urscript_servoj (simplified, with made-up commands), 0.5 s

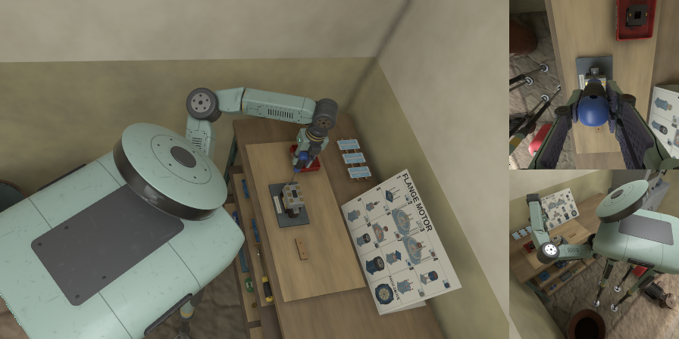R joints -53 117 68 102 58 103 -113, 650 -47 248, 0 0 -100, 82 -57 0, 31. Torso joints 600. Base. Camera -134 -335 1341, 48 27 -83, 71 -67 19
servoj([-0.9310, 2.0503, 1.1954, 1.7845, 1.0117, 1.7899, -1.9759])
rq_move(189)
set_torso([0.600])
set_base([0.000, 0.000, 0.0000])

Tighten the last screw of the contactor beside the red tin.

servoj([-0.8792, 1.9401, 1.1374, 1.7869, 1.0960, 1.8779, -1.4913])
rq_move(209)
set_base([0.000, 0.000, -0.0002])
